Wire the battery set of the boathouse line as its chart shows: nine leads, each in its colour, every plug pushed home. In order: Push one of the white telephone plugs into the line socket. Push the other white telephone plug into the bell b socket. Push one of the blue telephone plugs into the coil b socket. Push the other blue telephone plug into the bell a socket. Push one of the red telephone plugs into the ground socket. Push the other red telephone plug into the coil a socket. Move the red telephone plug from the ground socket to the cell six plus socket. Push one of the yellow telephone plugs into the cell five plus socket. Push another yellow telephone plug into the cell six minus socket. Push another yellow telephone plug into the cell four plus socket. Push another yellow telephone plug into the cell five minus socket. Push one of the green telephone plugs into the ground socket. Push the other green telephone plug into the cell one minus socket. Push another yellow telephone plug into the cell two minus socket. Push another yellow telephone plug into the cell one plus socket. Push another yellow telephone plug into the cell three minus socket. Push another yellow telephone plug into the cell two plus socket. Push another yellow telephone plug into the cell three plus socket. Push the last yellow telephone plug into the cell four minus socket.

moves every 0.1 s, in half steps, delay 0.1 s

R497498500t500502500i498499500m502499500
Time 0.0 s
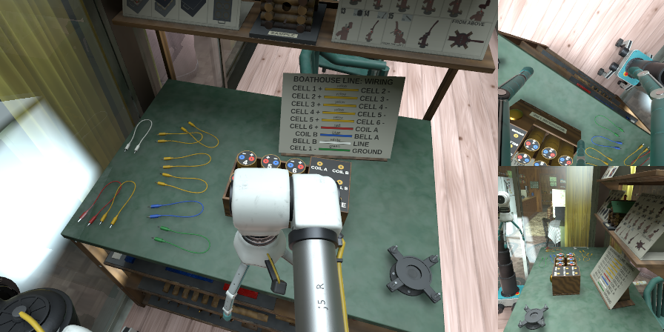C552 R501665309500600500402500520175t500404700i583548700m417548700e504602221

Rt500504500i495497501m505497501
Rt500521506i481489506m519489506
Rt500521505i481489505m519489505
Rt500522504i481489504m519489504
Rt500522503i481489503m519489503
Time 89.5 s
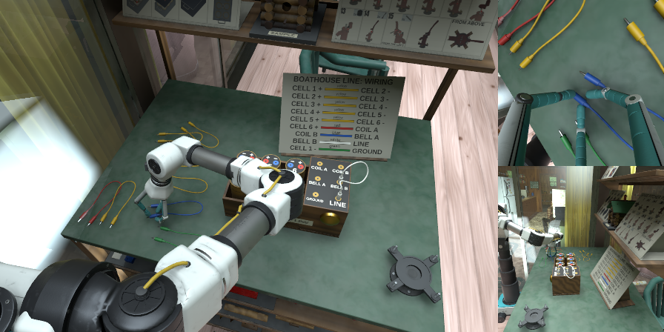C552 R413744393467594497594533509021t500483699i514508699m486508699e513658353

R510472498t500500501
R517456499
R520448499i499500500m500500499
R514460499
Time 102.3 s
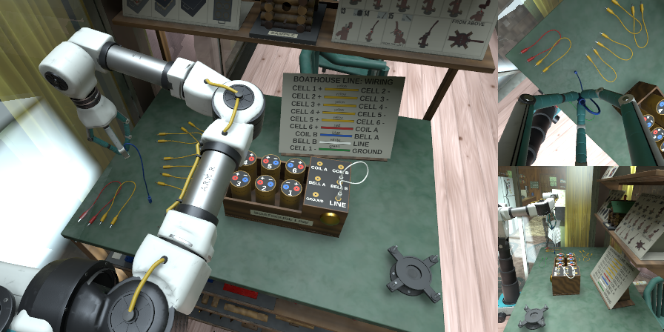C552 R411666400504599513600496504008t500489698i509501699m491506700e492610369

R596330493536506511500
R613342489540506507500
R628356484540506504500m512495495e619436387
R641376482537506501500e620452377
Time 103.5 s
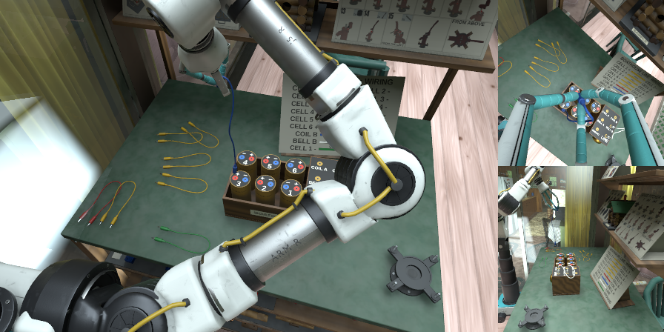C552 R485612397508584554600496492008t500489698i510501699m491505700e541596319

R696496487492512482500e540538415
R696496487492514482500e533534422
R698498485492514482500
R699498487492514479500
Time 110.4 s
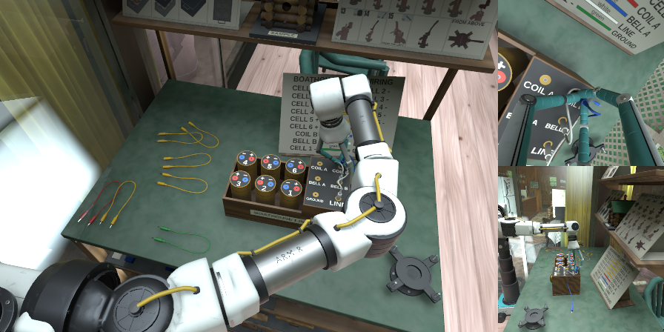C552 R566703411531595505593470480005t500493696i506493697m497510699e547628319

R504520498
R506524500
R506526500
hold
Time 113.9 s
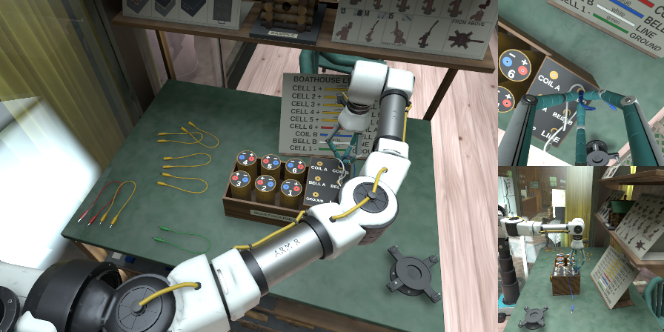C552 R567697411500600500598500480008t500489700i509505700m491505700e544628324

Rt500503499i496498499m505498499
Rt500509497i488493495m512493495
Rt500515494i479488491m521488490
Rt500516493i478488489m522487489
Rt500514494i481489491m520489491
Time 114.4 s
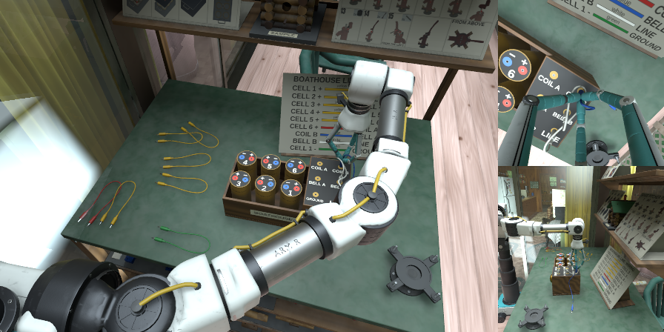C552 R567697411500600500598500480001t500493698i506503698m494503699e544628324

R497500497t500513495i482490492m518490492
R497504497i483490492
R499508499t500512495m517490492
R500512497i484491493
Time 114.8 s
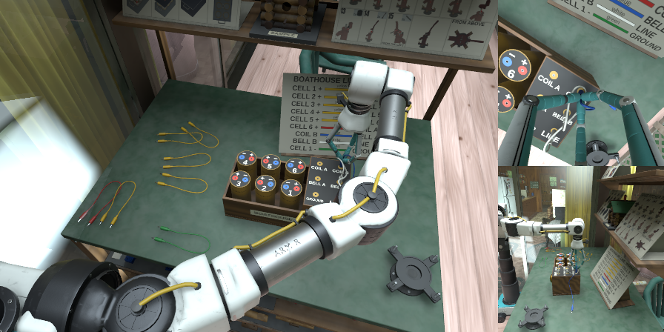C552 R567697411500600500598500480001t500493698i506503698m494503699e544628324

R500516497
R500522497t500513495i482490492m518490492
R500526497t500515494i480489490m521489490
R501528496t500517494i478488490m522488490
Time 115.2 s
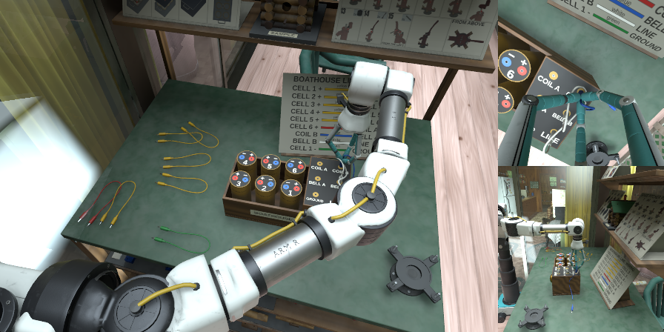C552 R567698412500600500598500480001t500493698i506503698m494503698e544628324

R503526497t500517493i477487489m523487488
Rt500518493i476486489m524486488
R500520497
Rt500519492i475486487m526485487
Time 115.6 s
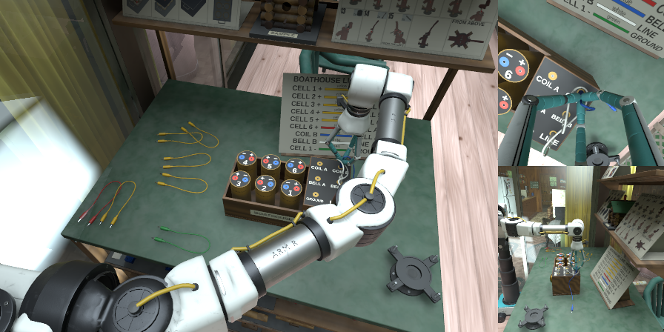C552 R567699411500600501598500480001t500493697i506503698m494503698e544629325

Ri474485487
hold
R500516497t500519492
R500506497t500513495i482490492m519490491
R500496497t500499500i497498499m503498498
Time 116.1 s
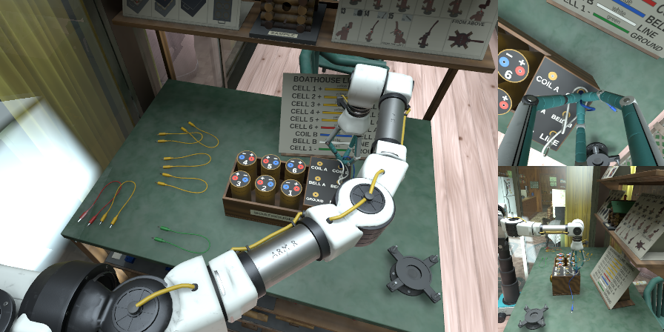C552 R567699411500600501598500480000t500494697i506503697m494503698e544629325

R500494497t500490502i508505502m493505501
R500490497t500489502i510506502m491506501
R497468497t500490502i510507502m491507502
R498438496501504499500t500497501i504502501m496502501
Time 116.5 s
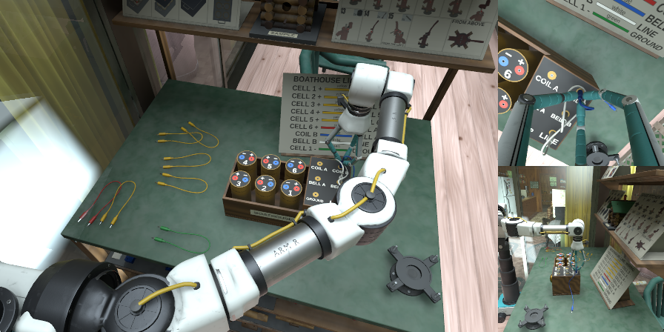C552 R568699411500600500598500480015t500485699i512507699m488507699e544629325

R505406491500518497500
R519392485498536496500t500502500i499499500m501499500
R537410474500562494500
R554442468500584492500
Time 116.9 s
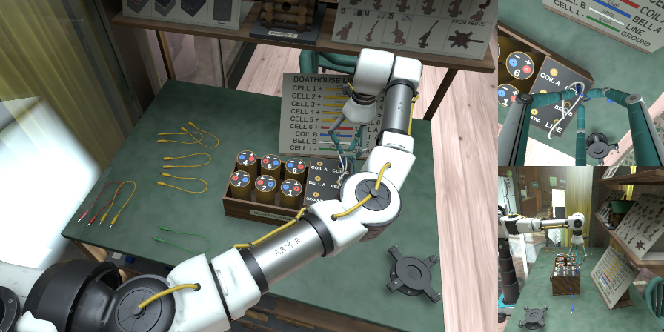C552 R569687411501600500596499472023t500482700i516509700m484509700e544624324

R565474462499598489500
R570490461501604487500
R570496461502606486500
R569498463505606486500
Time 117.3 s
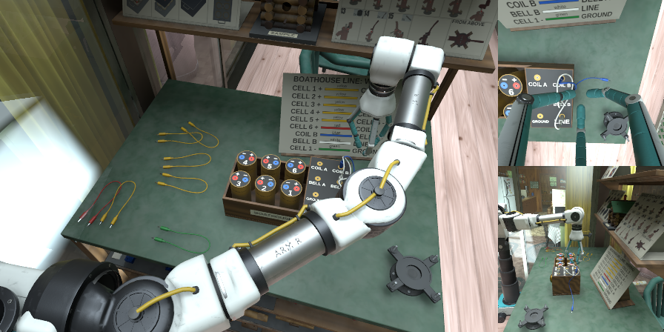C552 R580680405506600498570494429022t500483700i515509700m485509700e545620323

R565502464508606485500
R561510466508606485500
R552518469509606484500
R544528472511606483500
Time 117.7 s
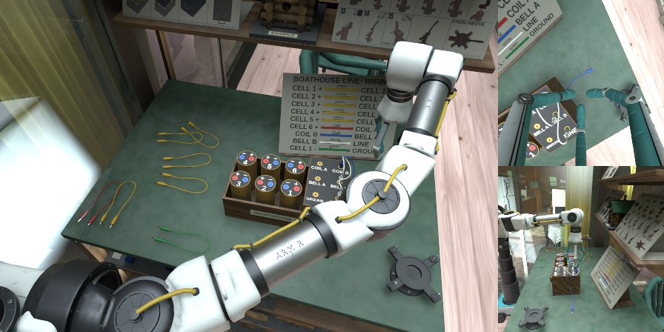C552 R592680400511599496516494401022t500483700i515509700m485509700e545620321

R534538477512604481500
R527546482513604482500
R518556486516604482500
R510564492518604481500
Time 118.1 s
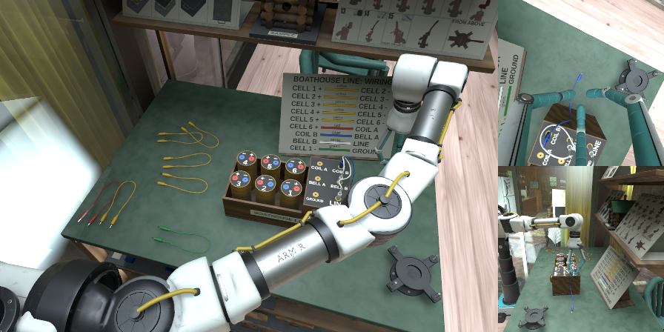C552 R599686396518598493456502410022t500483700i515509700m485509700e546622320

R503574494518604481500e499528504
R498578496520604481500
R497582497522604479500
R496584499525602479500
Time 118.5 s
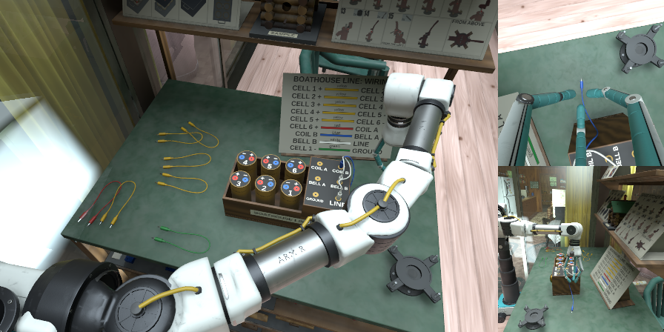C552 R602698395523597491414516451022t500483700i515509700m485509700e547626319

R497590497525602479500
R497598497525598479500
R497614497522580482500
R497622497518558486500
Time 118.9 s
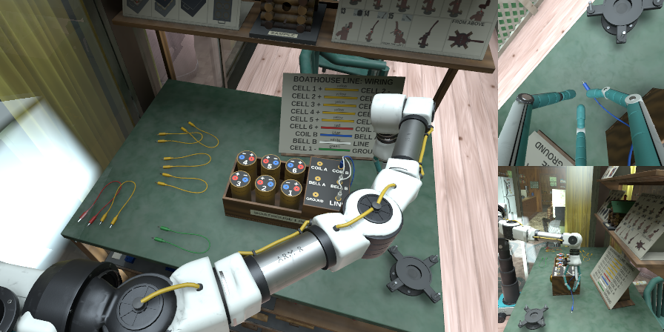C552 R602713395529595488405530509022t500483700i515509700m485509700e546632320

R496612496510532492500
R497590497
R497554497
hold
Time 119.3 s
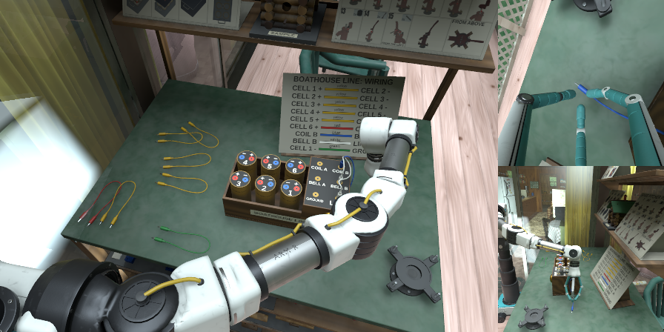C552 R602732394531594487413534535022t500483700i515509700m485509700e543641324

hold
hold
hold
R505516494501504499500
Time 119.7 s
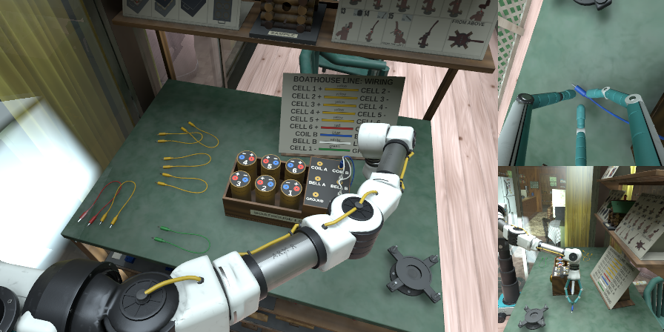C552 R602736394531594487413534535022t500483700i515509700m485509700e543642325

R514534491503506500500
R512542492
R505534494
R498524496
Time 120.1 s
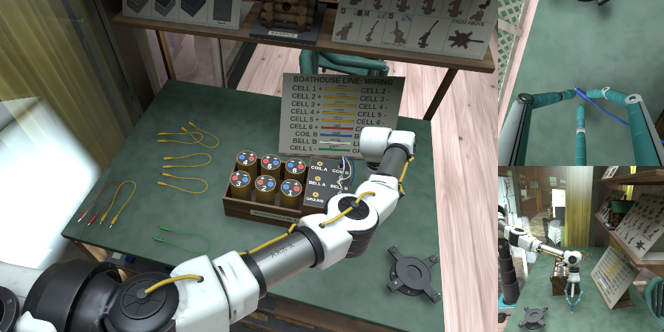C552 R604740394531594487414533538022t500483700i515509700m485509700e541645327

R496518496
R496512496
R497504497
R498500496
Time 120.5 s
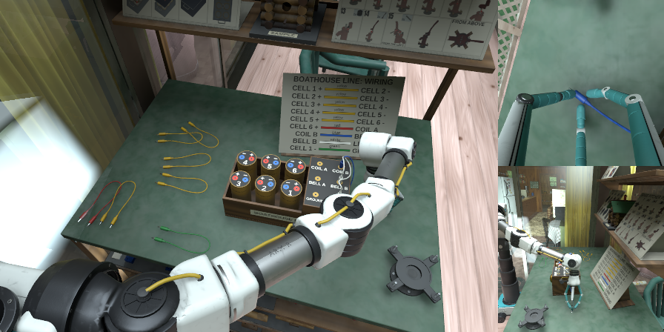C552 R605744394531594487414533538022t500483700i515508700m485509700e540647328

R501500496
Ri500501500
hold
hold
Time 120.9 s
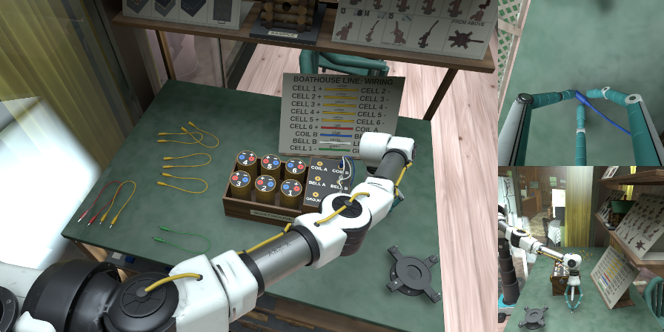C552 R605744394531594487414533538022t500483700i515508700m485509700e539647328

hold
hold
R498502496t500500499i499501500
hold
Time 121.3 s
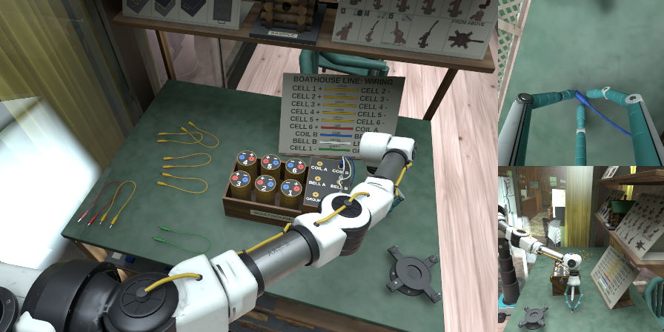C552 R605744394531594487414533538022t500483700i515509700m485509700e539647328

hold
hold
R493482496506500500500
R486462498510500501500t500500501
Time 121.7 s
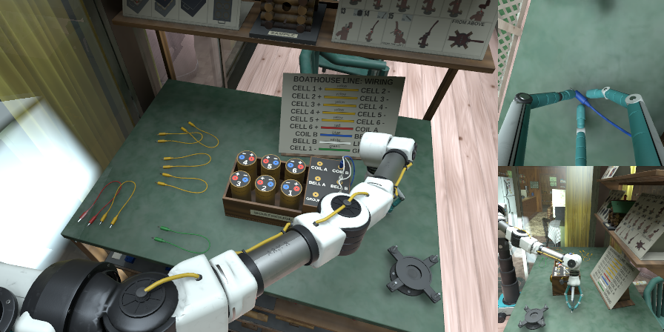C552 R605744394531594488414533538021t500483699i515508699m485508699e539647329

R481446497516498501500
R479444497517498502500i501500500
R483460498i501499500
hold
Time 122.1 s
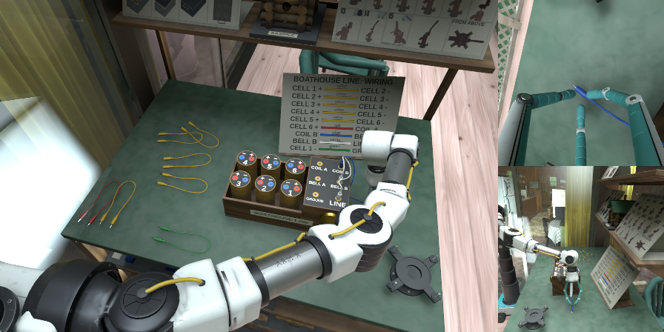C552 R603737394531595496413530540022t500483700i515509699m485508700e545643319

hold
hold
hold
R507516493
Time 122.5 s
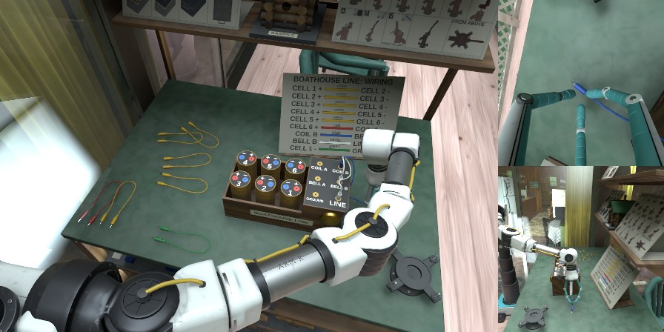C552 R602736395530595497413529540022t500483700i515509699m485508700e547642316

R515534489499502501500
R515542489
R507534493
R500524497
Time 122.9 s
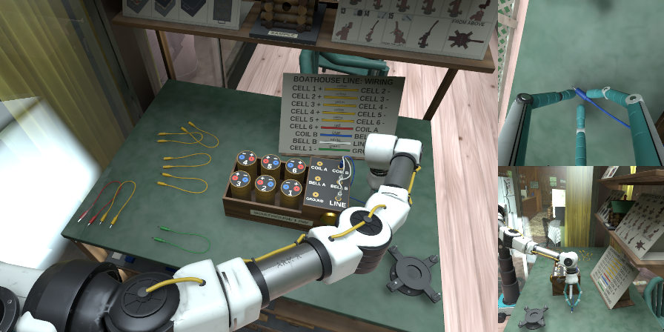C552 R605741393529596496413528540022t500483700i515509699m485508700e545644319

R497518497
R497512497
hold
R498502496
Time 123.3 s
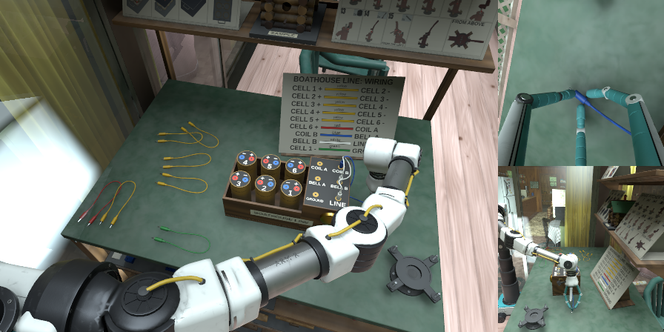C552 R605744394529596496413528540022t500482700i515508699m485508700e544646320

R500502494
hold
hold
hold
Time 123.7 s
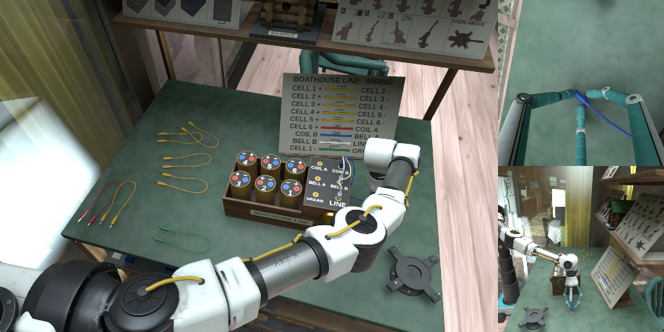C552 R605744393529596496413528540022t500482700i515508699m485508700e544646320

hold
Rt500501500
Ri500501501
Ri496498501m505497500
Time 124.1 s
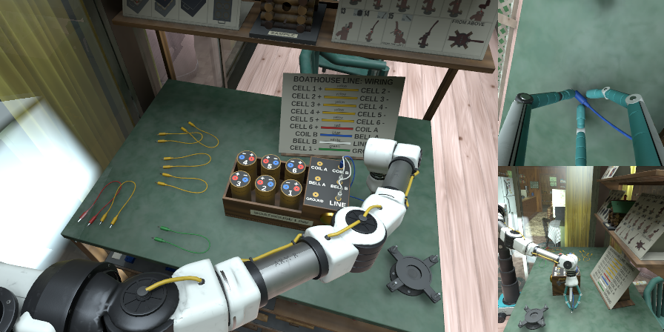C552 R605744393529596496413528540022t500482700i515508699m485508700e544646320

hold
Ri496498501
Ri496498501m502499500
Ri495498500m503499500
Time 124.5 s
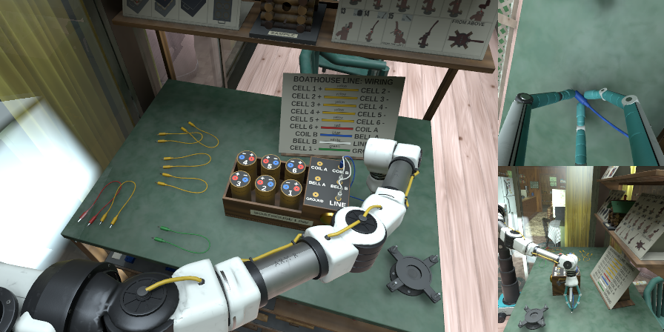C552 R605744393529596496413528540016t500482700i511506700m489506700e544647320

Ri494498499m504498499
Ri494499498m505498499
Ri496500498m506498498
Ri497501498m507498497
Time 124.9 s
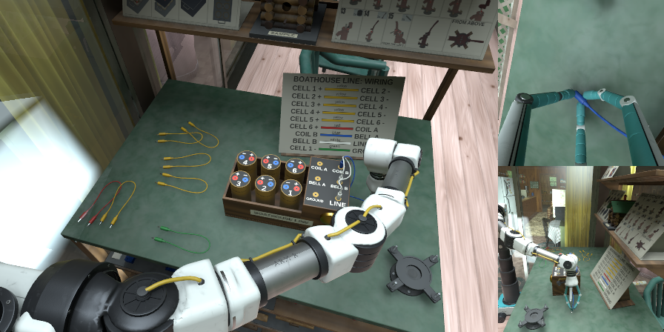C552 R605744393529596496413528540015t500482700i510505700m490506700e544647320

Ri498502498
hold
hold
Ri498498500m500499500
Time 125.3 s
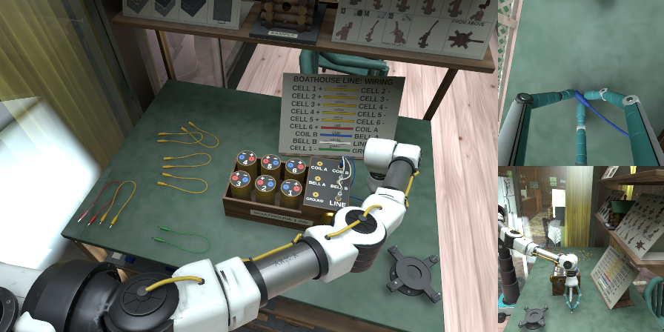C552 R605744393529595496413529540015t500482700i511507699m491506699e544647320

Ri496497500
Ri496497501m500499501
Rt500505500
Ri496498499m503498499
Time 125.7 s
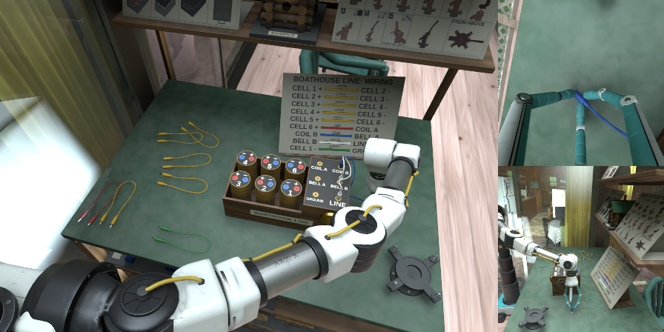C552 R605744393529595496413529540015t500482700i510505701m489506700e544647320

Rt500506499i496499498m505498498
Rt500507498i497500498
Rt500508498i498500499m506499498
Rt500508498i498500499
hold
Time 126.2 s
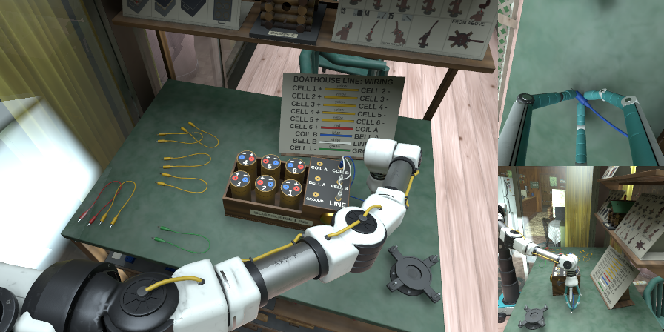C552 R606744393530595496413529540014t500484700i510507700m490506700e544646320

hold
hold
hold
R500486494522528506500t500504499i494496498m506495498
R504470490542556511500t500507498i490493496m510493496
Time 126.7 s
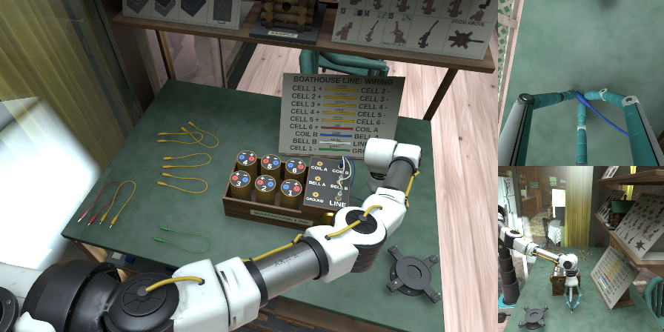C552 R606744393530595496413529541014t500485699i511507700m490507700e544646320

R511462485556578516500
R512464484560586520500
R511478485561588526500i489497496m510497496
R511488485559588530500
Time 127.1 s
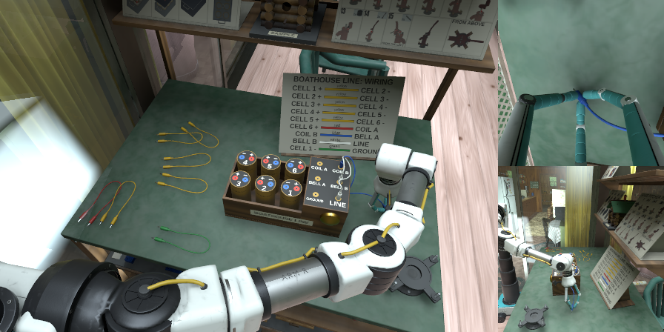C552 R607740393524596511433508574009t500488699i510504700m491504700e549645307

R511494485557586536500
R511496485556586540500t500503499
R511500488553584546500m510497497
R511502488550578546500i489497496
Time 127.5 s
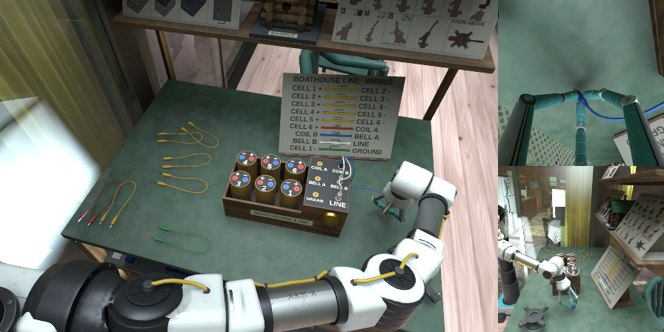C552 R609739392517593532479471593009t500488699i510505700m491505699e552645294

R508504491536554535500
R502506491521530519500m511497496
R495506490t500501500i491498497m510498497
R492506485t500499500i492499497m508499497
